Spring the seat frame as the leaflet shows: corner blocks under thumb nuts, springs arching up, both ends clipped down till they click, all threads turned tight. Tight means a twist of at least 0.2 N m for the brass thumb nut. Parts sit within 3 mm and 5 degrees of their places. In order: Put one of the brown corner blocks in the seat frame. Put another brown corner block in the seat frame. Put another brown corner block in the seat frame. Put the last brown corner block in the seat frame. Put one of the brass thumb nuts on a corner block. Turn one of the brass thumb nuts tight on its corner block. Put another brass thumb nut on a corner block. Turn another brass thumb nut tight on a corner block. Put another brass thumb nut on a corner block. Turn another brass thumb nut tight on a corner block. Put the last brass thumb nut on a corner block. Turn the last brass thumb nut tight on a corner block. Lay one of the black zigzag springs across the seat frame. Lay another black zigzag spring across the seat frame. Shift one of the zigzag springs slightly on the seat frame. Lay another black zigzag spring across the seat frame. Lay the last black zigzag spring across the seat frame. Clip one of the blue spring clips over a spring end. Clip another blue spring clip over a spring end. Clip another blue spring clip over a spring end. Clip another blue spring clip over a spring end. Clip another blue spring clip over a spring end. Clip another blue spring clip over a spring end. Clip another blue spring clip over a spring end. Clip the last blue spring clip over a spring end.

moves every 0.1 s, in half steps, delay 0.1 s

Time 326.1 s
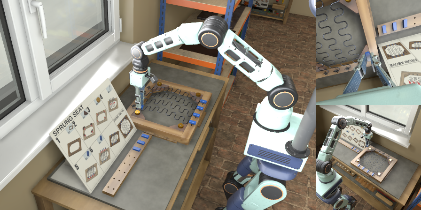C537 R495737559500600499462499407015e560627519

R473538580
R465546557
R467540533
R478526515
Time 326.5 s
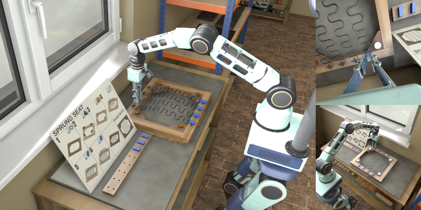C537 R490745574501600499461500408015e556639528

R489512503
hold
hold
hold
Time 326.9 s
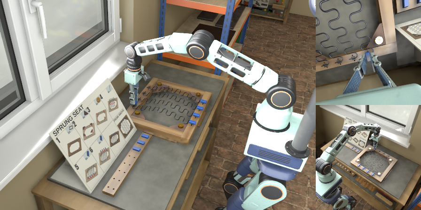C537 R487748576500600500461500408015e554644530

hold
R500502500
R500506500
R498508501498498500500
R498510501
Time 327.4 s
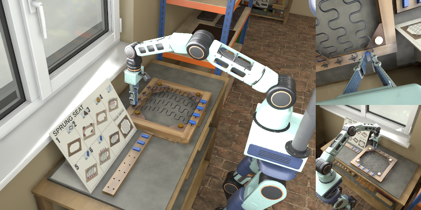C537 R487749576500600500461500408015e554644530

R500512502
R500512500
R500512498
R500512500
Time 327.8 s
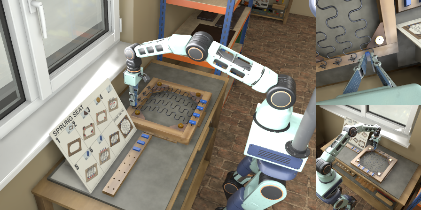C537 R487751576500600499462499407015e554646531

R498510500
R500510500
R500516500
R500520500
